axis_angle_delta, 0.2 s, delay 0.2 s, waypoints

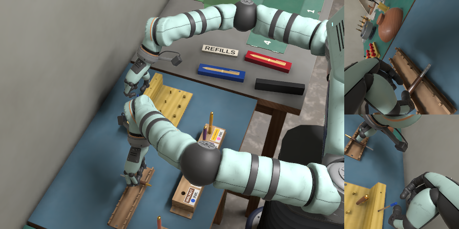R 635 -57 981, 0 0 -100, 61 79 0, 8, tips 15 25 91, 15 54 92, 5 36 63. L 566 171 897, -22 -2 -97, -14 -99 5, 7, tips 15 -25 90, 15 -53 92, 5 -36 63. Base. Camera 319 777 1999, 15 -60 -78, -97 -24 0

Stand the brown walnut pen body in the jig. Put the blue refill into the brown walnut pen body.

right position: 0.0 0.1 0.0; gripper: 0.7; thumb: -0.1 -0.1 -0.1; index: 0.0 0.0 0.0; middle: 0.0 0.0 0.0
left position: 0.1 0.1 0.0; rotation: -0.38 -0.45 -0.81 0.1; gripper: 0.6; thumb: 0.0 0.0 0.0; index: 0.0 0.0 0.0; middle: 0.0 0.0 0.0
base: 0.0 0.0 0.0
